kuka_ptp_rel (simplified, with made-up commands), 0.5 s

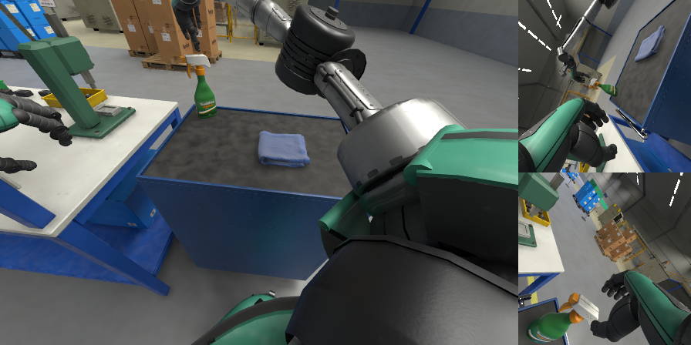R joints 109 27 -84 41 57 -63 21, 757 -328 265, 24 -29 -93, 95 -10 28, 54, tips 15 13 124, 21 82 125, 4 81 125, -13 82 122, -28 83 109. L joints 134 60 -117 126 86 -29 0, 477 67 192, 50 -12 -86, -31 90 -31, 41, tips 15 -19 124, 21 -74 125, 4 -75 125, -13 -75 122, -28 -77 109. Torso joints 288. Camera 99 -52 384, 51 -47 -72, -63 -77 5

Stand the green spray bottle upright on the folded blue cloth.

R: PTP_REL {A1 -0.04, A2 -3.56, A3 0.10, A4 -5.79, A5 -0.05, A6 1.15, A7 -1.09}
R: GRIP(53.8)
L: PTP_REL {A1 -0.10, A2 0.08, A3 -0.03, A4 -0.14, A5 0.22, A6 0.08, A7 -0.34}
L: GRIP(40.9)
